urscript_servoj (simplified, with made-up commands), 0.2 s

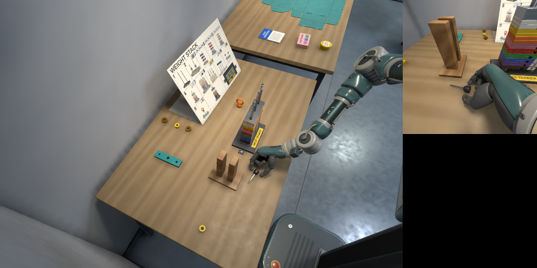R joints 35 53 -97 109 -30 -35 143, 387 -63 15, 7 60 -79, 99 -13 0, 16, tips 15 25 124, 16 69 125, 6 43 74, -10 40 66, -21 40 59. Torso joints 765. Base. Camera 338 380 868, 32 -47 -82, -86 -52 -4
servoj([0.6149, 0.9314, -1.6975, 1.8960, -0.5258, -0.6161, 2.4946])
rq_move(212)
set_thumb([0.015, 0.025, 0.124])
set_index([0.016, 0.069, 0.125])
set_middle([0.006, 0.043, 0.074])
set_ring([-0.010, 0.040, 0.066])
set_little([-0.021, 0.040, 0.059])
set_torso([0.765])
set_base([0.000, 0.000, 0.0000])

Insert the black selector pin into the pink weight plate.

servoj([0.6116, 0.9301, -1.6950, 1.8978, -0.5252, -0.6252, 2.4964])
rq_move(214)
set_thumb([0.015, 0.026, 0.124])
set_index([0.015, 0.068, 0.125])
set_middle([0.006, 0.044, 0.074])
